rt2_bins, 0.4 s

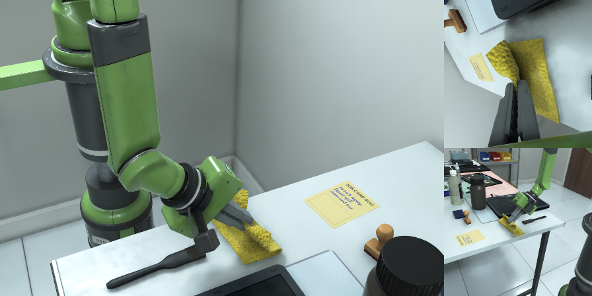R 357 140 27, 1 69 -73, -1 -73 -69, 4. Camera 822 -128 572, -72 34 -60, 42 91 1

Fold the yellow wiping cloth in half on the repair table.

0 123 111 120 141 126 126 196
